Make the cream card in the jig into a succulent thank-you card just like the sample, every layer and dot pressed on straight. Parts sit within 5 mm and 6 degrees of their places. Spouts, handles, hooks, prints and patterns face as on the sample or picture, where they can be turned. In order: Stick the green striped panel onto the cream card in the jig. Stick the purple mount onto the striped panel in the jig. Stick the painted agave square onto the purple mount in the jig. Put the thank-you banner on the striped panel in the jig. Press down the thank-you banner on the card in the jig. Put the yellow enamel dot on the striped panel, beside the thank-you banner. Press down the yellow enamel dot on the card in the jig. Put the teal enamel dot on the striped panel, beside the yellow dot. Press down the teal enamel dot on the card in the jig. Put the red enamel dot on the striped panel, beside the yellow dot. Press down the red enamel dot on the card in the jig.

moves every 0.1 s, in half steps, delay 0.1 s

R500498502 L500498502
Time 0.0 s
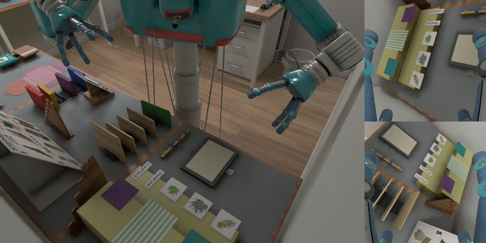C543 R433579409559567455434509426126t500427623i572500623m500572623r428500623e382599477 L549605368423560478473501596126t500573623i573500623m500427623r427500623e621596441

B500500506
B500500520
R502498500 L502498502 B499500539
B499501552
L504498500 B499502556
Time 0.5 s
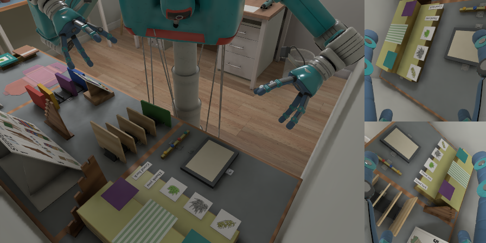C543 R438579405562567459439509421126t500427623i572500623m500572623r428500623e382599471 L557604373425560473466501594126t500573623i573500623m500427623r427500623e623596448

L502498498 B499503551
B500504538
B500506519
L498498498
R498496502 L496498498
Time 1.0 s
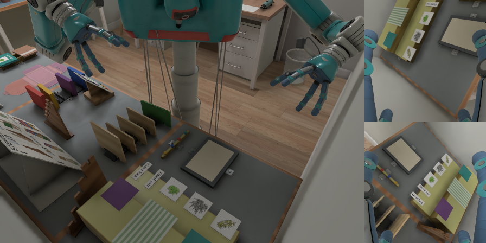C543 R449580398567567468450509414126t500427623i572500623m500572623r428500623e385599454 L570605382429560463455501589126t500573623i573500623m500427623r427500623e627596467

hold
hold
hold
hold
hold
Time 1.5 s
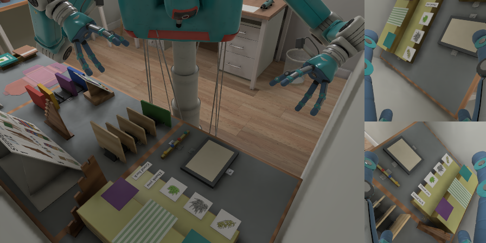C543 R449579399567567468450509414126t500427623i572500623m500572623r428500623e385599454 L570605382429560463455501589126t500573623i573500623m500427623r427500623e627596467

R528502484490504502500t500507500i493500500m500493500r507500500 L474492496504494504500t500492500i492500500m500508500r508500500 B500500500
R558506465480508504500t500512500i488500500m500488500r512500500 L446488487510488508500t500488500i488500500m500512500r512500500
R572510455470508512500t500511500i489500500m500489500r511500500 L428486481514484512500t500489500i489500500m500511500r511500500
R569516447462508520500t500509499i490500499m500490499r510500499 L416484473516480514500t500491499i489500499m500511499r511500499
R556516451456502526500t500506500i490500500m500490500r510500500 L408482471518478516500t500494500i489500500m500511500r511500500e457528442
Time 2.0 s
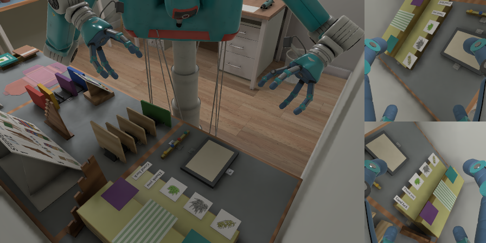C543 R461581391561564453446490417109t500439623i561500624m500561624r439500624e390600451 L558602379429558461446490584109t500561623i561500623m500439623r439500623e624598462

R544512462454496530500t500505500i489500500m500489500r511500500 L408478475518480518500t500495500i489500500m500511500r511500500e447532439
R532510472452492534500t500505500i488500500m500488500r512500500 L410472473518480520500t500495500i488500500m500512500r512500500
R524508478450488536500t500506500i489500500m500489500r511500500 L412470469520480522500t500494500i488500500m500512500r512500500
R518506482448484537500t500508500i489500500m500489500r511500500 L414468467520480524500t500492500i488500500m500512500r512500500
R514504486448480539500t500508500i488500500m500488500r512500500 L414466467520480524500t500491500i488500500m500512500r512500500e425520443
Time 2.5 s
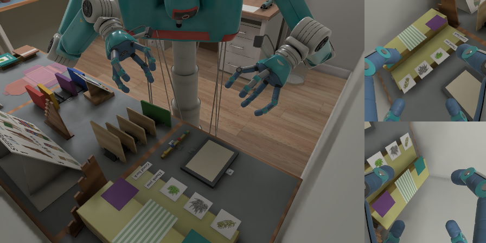C543 R471585379547551427465435432082t500449623i544500623m500544623r456500623e394599447 L530595369426551457436462567080t500551623i543500623m500457623r457500623e607606441

R510500490448478539500t500509500i488500500m500488500r512500500 L418462467522480524500t500491500i488500500m500512500r512500500e419518447
R508498494448476537500t500508500i488500500m500488500r512500500 L420460469524482526500t500492500i488500500m500512500r512500500
R506496498448476537500t500511500i492500500m500492500r508500500 L430466473520484524500t500489500i495500500m500505500r505500500
R506496504448474537500t500512500i494500500m500494500r506500500 L446472479516488518500t500488500i494500500m500506500r506500500
R506496510450472538500t500512500i496500500m500496500r504500500 L470482492508494510500t500488500
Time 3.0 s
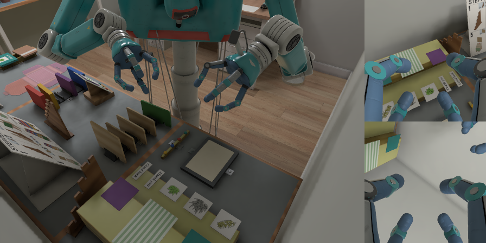C543 R474585377549531418502406466055t500462623i530500624m500530624r470500624e388597449 L511586361422544454437439548055t500538623i530500623m500470623r470500623e590609430

R504496512450472538500t500503499i493500498m500493498r507500498 L492492500502498504500t500497499i493500498m500507498r507500498
R504496514450472536500t500513495i478500491m500478491r522500491 Lt500487495i478500491m500522491r522500491
R502498518450472536500t500503499i497500499m500497499r503500499 Lt500496499i495500499m500505499r505500499
R500500522452470536500t500512497i487500495m500487495r513500495 Lt500487496i486500494m500514494r514500494
R500500524452470534500t500498502i511500504m500511504r489500504 Lt500503502i511500504m500489504r489500504
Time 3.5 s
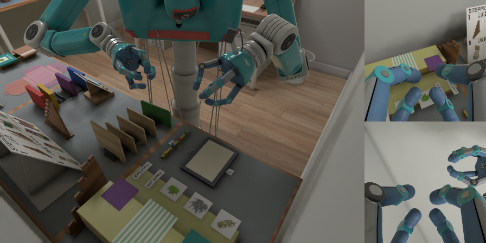C543 R475584382565510424541412524029t500475621i518500620m500518620r482500620e376589454 L509585361422542454438436546026t500523621i516500620m500484620r484500620e586609428

R498500526452470534500t500498502 Lt500503502
R496502528454470534500
R494504530454470534500
R492504530454468536500
R490506530456468536500
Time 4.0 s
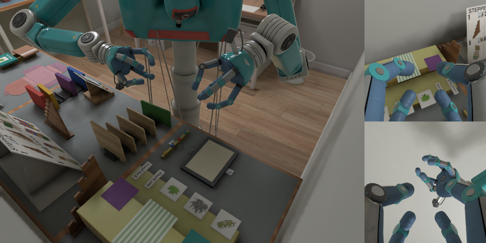C543 R474585389582503443550449570039t500474623i526500623m500526623r474500623e367580457 L509585361422542454438436546039t500526623i526500623m500474623r474500623e586609428

R486506530454470534500
R484506530456470534500
R482506528456470536500
R480504524456468536500
R480500520458468536500
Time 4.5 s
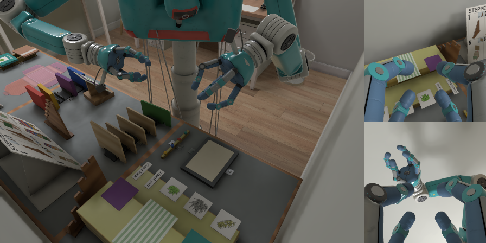C543 R470588397592512464537496593040t500474623i527500623m500527623r473500623e362572457 L509585361422542454438436546039t500526623i526500623m500474623r474500623e586609428

R482494516458470536500e488454492
R484490512458470536500
R490482506458470536500
R498476504460470534500
R506472504462468534500
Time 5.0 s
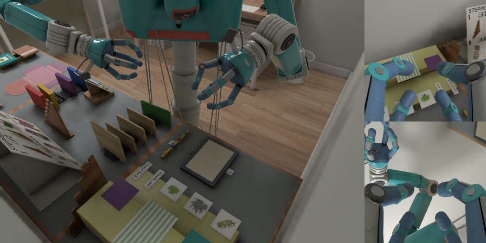C543 R466585400592535483499546589040t500473623i527500623m500527623r473500623e360555453 L509585361422542454438436546039t500526623i526500623m500474623r474500623e586609428

R514468506464466534500
R518468512466466534500
R520474518466466532500
R520478520468464532500
R518484524468464532500
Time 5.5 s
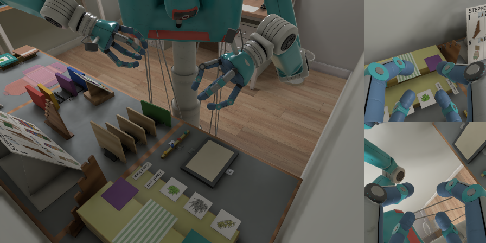C543 R470580404582556495460564566040t500473623i527500623m500527623r473500623e364542445 L509585361422542454438436546039t500526623i526500623m500474623r474500623e586609428

R516486526468464532500
R512488524468466532500
R510490520472470528500
R508492516478478522500
R504496510488488514500
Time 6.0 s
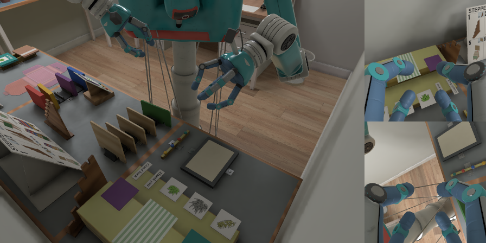C543 R473578410564577498427562529040t500473623i527500623m500527623r473500623e371531438 L509585361422542454438436546039t500526623i526500623m500474623r474500623e586609428

R500498504496496504500
hold
R500496502
R500496502500500500500
hold
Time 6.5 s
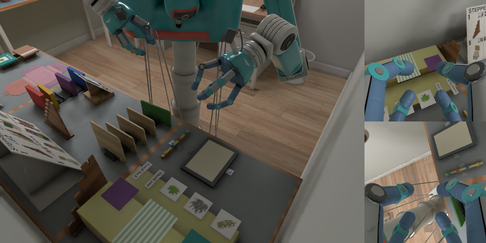C543 R473578410562579497424560524040t500473623i527500623m500527623r473500623e372529437 L509585361422542454438436546039t500526623i526500623m500474623r474500623e586609428

L500496502
L500494502
hold
L502496502
hold
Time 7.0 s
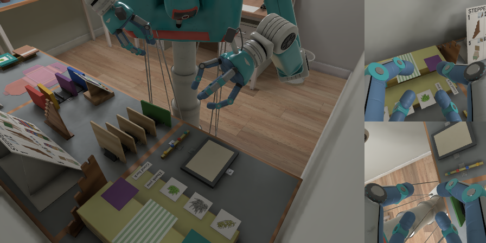C543 R473578410561579497424560524040t500473623i527500623m500527623r473500623e372529437 L509585361422542454438436546039t500526623i526500623m500474623r474500623e586609428

hold
R502502502 L500502502
R502512502e500528498 L500512502e526500494
R500526502e496558498 L500526502e542506486
R500540502e496574498 L500538500e540516488
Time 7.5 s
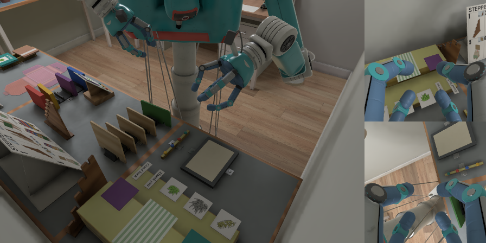C543 R473580410562579497424560524040t500473623i527500623m500527623r473500623e372531436 L509587361422543454438436546039t500526623i526500623m500474623r474500623e588609428

R500548500e498578496 L500546500e534522494
R500548502e500574496 L500546502e528526496
R500540502e500562498 L502540502e520528494
R502538502e500560498 L500538502e516530494
R502538502e500560498 L500538502e514530494
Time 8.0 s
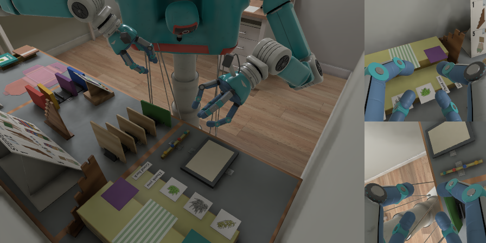C543 R473593410562579497424560524040t500473623i527500623m500527623r473500623e372551436 L509600361422542454438436546039t500526623i526500623m500474623r474500623e597615426

R500538502e500560498 L500538502e514530494
R500538502e500560498 L500538502e514530494
R500540502e500564498 L500538500e516528494
R500538502e502564498 L500536502e516526494
R500526502e502556496 L500526502e514522490
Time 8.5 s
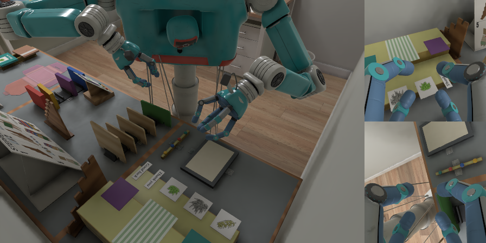C543 R473606410562579497424560524040t500473623i527500623m500527623r473500623e372571435 L509613361422542454438436546039t500526623i526500623m500474623r474500623e602624423

R502514502e502542496 L502512502e512512488
R502502502e502522498 Le510500494
hold
hold
hold
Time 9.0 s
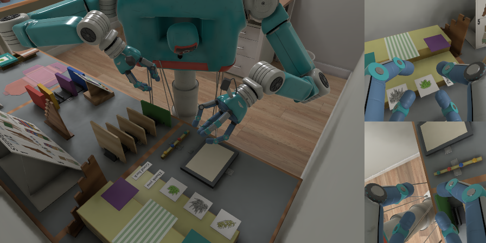C543 R473607410561579497424560524040t500473623i527500623m500527623r473500623e372577435 L509614361422542454438436546039t500526623i526500623m500474623r474500623e604625422

R500500500 L498502498502500500500
R504508496500504500500 L496512484512498504500
R508516492500508500500 L492526466526494508500
R508522490500510500500 L491544448538494512500
R508522490500510500500 L491556438542498514500
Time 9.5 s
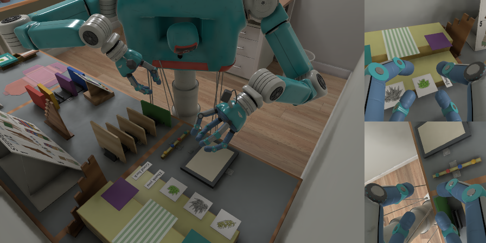C543 R474610409561579495425560527040t500473623i527500623m500527623r473500623e373578434 L508619355421545458440428535039t500526623i526500623m500474623r474500623e601626420

R504514496 L483562436528502510500
R502504500 L475562440506508504500
L469560444482510496500
L467556448462510490500
L468548456458508488500
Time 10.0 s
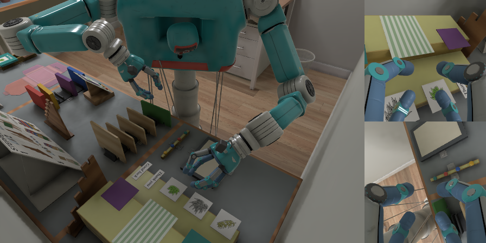C543 R475613407561579493426560530040t500473623i527500623m500527623r473500623e374580433 L500638337417545465444425537039t500526623i526500623m500474623r474500623e587626413

L476536468464506490500
L488518484478502494500
L498504496
hold
hold
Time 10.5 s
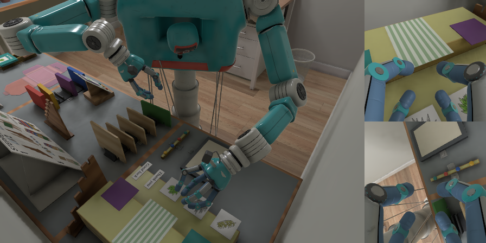C543 R475613408561579493426560530040t500473623i527500623m500527623r473500623e374580433 L497643332419542460442436550039t500526623i526500623m500474623r474500623e583627412

hold
hold
R500496502
hold
R500496502
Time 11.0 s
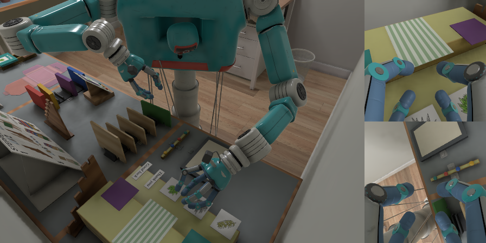C543 R475613408561579493426560530040t500473623i527500623m500527623r473500623e374580433 L497643332419542460442436550039t500526623i526500623m500474623r474500623e583627412

hold
hold
Le488510506
Le476522514
L498498502e468526516
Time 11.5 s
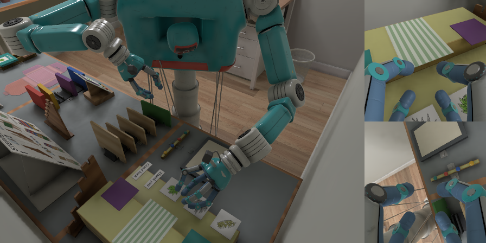C543 R475613408561579493426560530040t500473623i527500623m500527623r473500623e374580433 L497643332419542460442436550039t500526623i526500623m500474623r474500623e582628413

Le464524518
Le466520516
L502498502
hold
hold
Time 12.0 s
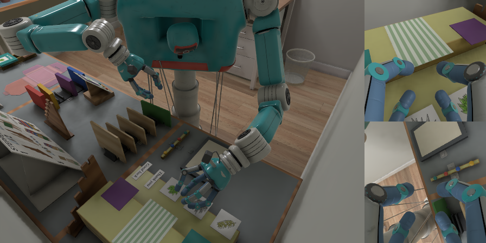C543 R475613408561579493426560530040t500473623i527500623m500527623r473500623e374580433 L497643332419542460442436550039t500526623i526500623m500474623r474500623e574633417

hold
Rt500504500i496500500m500496500r504500500 L476512496
Rt500512500i488500500m500488500r512500500 L454526488498502500500
R500498502t500512500 L446524481
Rt500505500i495500500m500495500r505500500 L450516482
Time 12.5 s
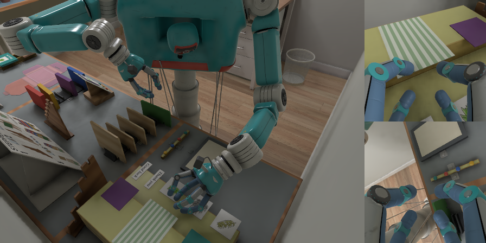C543 R475613408561579493426560530028t500480623i521500623m500521623r479500623e374580433 L491647330418542460442436551039t500526623i526500623m500474623r474500623e570632415

Rt500509496i486500494m500486494r514500494 L460506486
Rt500502500i497500500m500497500r503500500 L470500488
Rt500508497i488500495m500488495r512500495 L484496494
Rt500515491i480500486m500480486r520500486 L494496500
Rt500502499i497500499m500497499r503500499 L500496502
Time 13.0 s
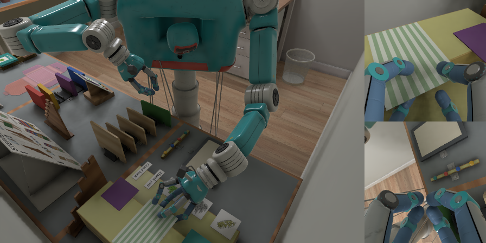C543 R475613408561579493426560530002t500492620i507500619m500507619r493500619e374580433 L482649326419542460442436551039t500526623i526500623m500474623r474500623e562628411

Rt500501500i498500500m500497500r502500500
Rt500495503i506500504m500505504r494500504 Lt500496500i496500500m500503500r503500500
Rt500498502i503500503m500503503r497500503 Lm500504500r504500500
Rt500497502i504500502m500503502r496500502 Lt500496500i496500500m500504500r504500500
Rt500505498i493500497m500492496r507500497 Lt500496500i496500500m500504500r504500500
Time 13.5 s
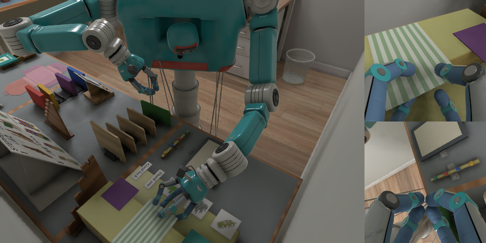C543 R475613408561579493426560530009t500489623i511500622m500511623r489500622e374580433 L482649326419542460442436551032t500523623i523500623m500477623r477500623e562628411

Rt500502501i498500501m500498501r502500501 Lt500496500i496500500m500504500r504500500
Rt500504498i494500497m500494497r506500497 Lt500496500i496500500m500504500r504500500
Rt500509495i487500492m500486492r513500492 Lt500496500i495500500m500504500r504500500
Rt500502499i497500499m500497499r503500499 Lt500496500i495500500m500505500r505500500
Rt500502500i497500499m500496499r503500499 Lt500496500i495500500
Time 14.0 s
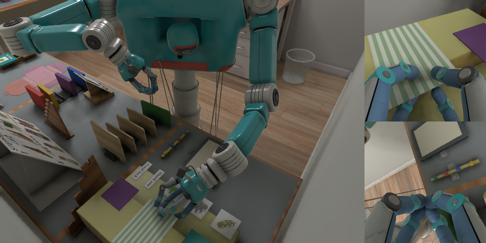C543 R475613408561579493426560530001t500492621i507500621m500507621r493500621e374580433 L482649326419542460442436551021t500517623i517500623m500482623r482500623e562628411

Rt500501500i498500500m500498499r502500500 Lt500496500i495500500m500505500r505500500
Rt500500501i501500501m500501501r499500501 Lt500496500i495500500m500505500r505500500
Rt500502499i497500499m500496498r503500499 Lt500496500i495500500m500505500r505500500
Rt500499501i501500501m500501501r499500501 Lt500496500i495500500m500505500r505500500
Rt500501500 Lt500496500i495500500m500505500r505500500
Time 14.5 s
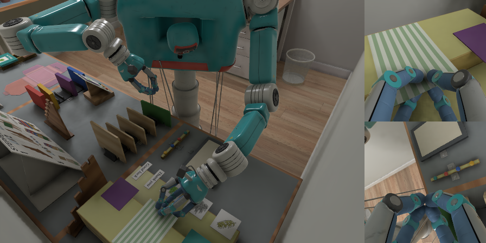C543 R475613408561579493426560530003t500491623i508500622m500508623r492500622e374580433 L482649326419542460442436551010t500511623i512500623m500488623r488500623e562628411

Lt500496500i495500500m500505500r505500500
Rt500501500 Li494500500m500506500r506500500
Rm500499500 Lt500499500i497500499m500503499r502500499
Lt500493496i488500493m500512493r512500493
Lt500486491i479500485m500521485r520500485
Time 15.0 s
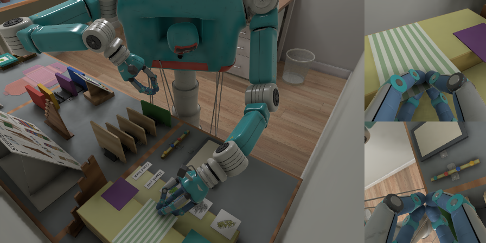C543 R475613408561579493426560530005t500491624i509500623m500509624r491500623e374580433 L483649327419542460442436551005t500509624i509500625m500490625r491500624e562628411

Lt500482488i473500479m500526480r526500481
Lt500484489r524500483
Lm500524482r523500483
Lr522500484
hold
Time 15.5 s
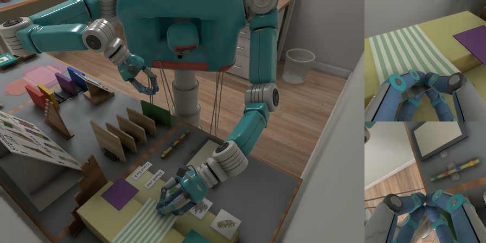C543 R475613408561579493426560530004t500491624i509500623m500509624r491500623e374580433 L482648326418541460443436551001t500507622i508500623m500493623r493500622e562628411

hold
L500498502
L500496502
L500492502
L500490502
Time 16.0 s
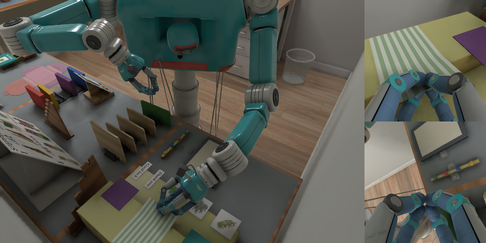C543 R475613408561579493426560530004t500491624i509500623m500509624r491500623e374580433 L482647326418541460443436551001t500507622i507500623m500493623r494500622e562628411

L500490502
L502488502
L502482502e496498500
L502476502502500500500e498498500
L504464504506498504500
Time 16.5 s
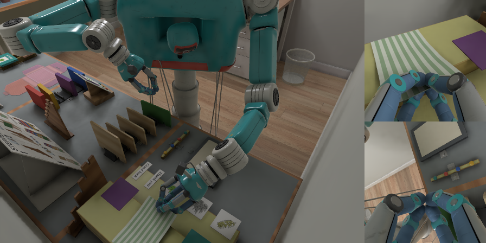C543 R475613408561579493426560530004t500491624i509500623m500509624r491500623e374580433 L482644326418542460442435550000t500507622i506500622m500493622r494500622e561627410

L506450506512498508500t500487492i480500485m501519487r518500488
L510440512520496512500t500490494i483500488m501516490r515500491
L520438524524494516500m501516490
L541460552516496512500m501516490
R502500500 L559484577m501516490e557550553
